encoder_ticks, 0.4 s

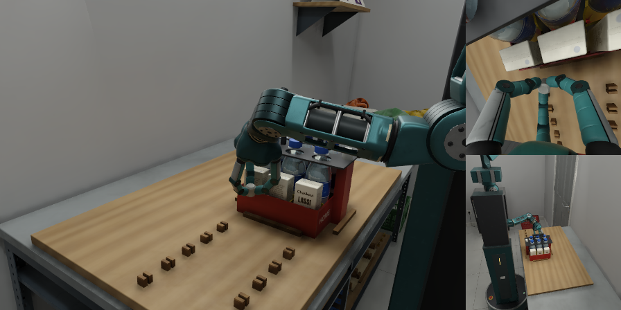R joints 71 4 95 -54 -71 -112, 82 -407 116, -23 -24 -94, 66 67 -33, 14, tips 0 -13 150, 13 7 151, -16 9 151. Torso joints 831. Base. Camera 689 -18 434, -76 -56 -32, -60 80 3
2861,2089,3126,1436,1235,776,14,0,-13,150,13,7,151,-16,9,151,831,0,0,2048

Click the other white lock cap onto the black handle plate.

2955,2186,3223,1499,1079,625,25,0,13,132,-22,-12,120,21,-12,120,831,0,0,2048
